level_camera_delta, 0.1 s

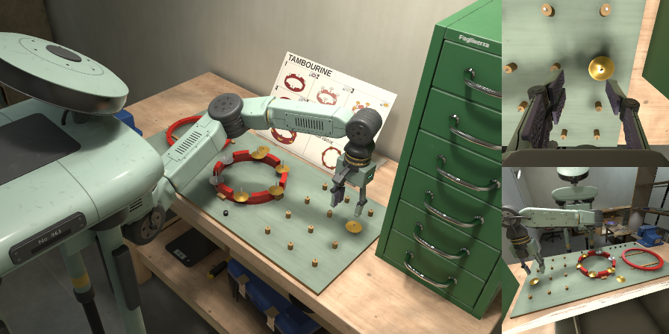R 268 834 912, -1 100 0, 72 1 -70, 54. Base. Camera 929, 1 62 79, 100 -1 0

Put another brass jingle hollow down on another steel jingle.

R520522487500500499500 B500500500
